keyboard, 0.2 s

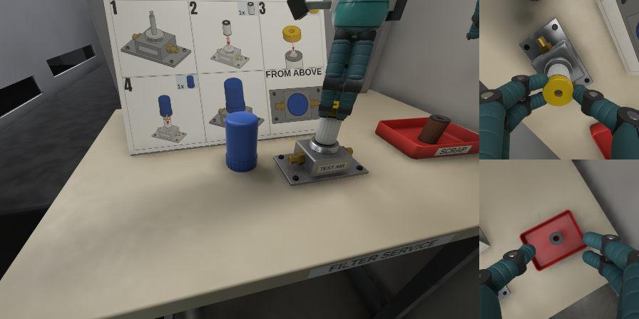R 393 19 357, 11 92 38, 96 -1 -28, 52, tips 0 -35 145, 12 34 147, -12 34 146. L 138 109 292, 0 100 0, 39 0 92, 24, tips 0 21 144, 12 -19 145, -12 -19 145. Base. Head 0 35. Camera 221, 0 58 82, 100 0 0

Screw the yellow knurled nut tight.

L> r1 x15
